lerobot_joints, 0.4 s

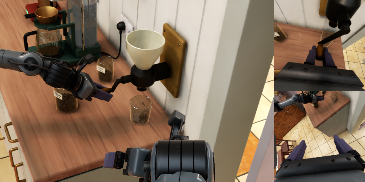R joints 91 71 -76 127 -59 32 -80, 389 -155 376, -2 71 -70, 87 -33 -36, 94. L joints 11 60 -32 106 -15 -35 -108, 577 360 120, 79 -4 -61, -6 -100 -1, 26. Torso joints 566. Camera 95 -636 1013, 41 67 -62, 88 -48 5
{"right_j1.pos": 90.9, "right_j2.pos": 70.9, "right_j3.pos": -76.2, "right_j4.pos": 127.3, "right_j5.pos": -59.0, "right_j6.pos": 31.6, "right_j7.pos": -80.2, "right_grip.pos": 100, "left_j1.pos": 11.3, "left_j2.pos": 60.2, "left_j3.pos": -32.4, "left_j4.pos": 105.9, "left_j5.pos": -15.5, "left_j6.pos": -35.4, "left_j7.pos": -108.2, "left_grip.pos": 27, "t1.pos": 566.0}

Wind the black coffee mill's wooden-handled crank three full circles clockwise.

{"right_j1.pos": 90.9, "right_j2.pos": 70.8, "right_j3.pos": -76.2, "right_j4.pos": 127.3, "right_j5.pos": -58.9, "right_j6.pos": 31.4, "right_j7.pos": -80.0, "right_grip.pos": 100, "left_j1.pos": 14.7, "left_j2.pos": 69.8, "left_j3.pos": -24.9, "left_j4.pos": 110.9, "left_j5.pos": -31.0, "left_j6.pos": -32.2, "left_j7.pos": -93.5, "left_grip.pos": 26, "t1.pos": 566.1}
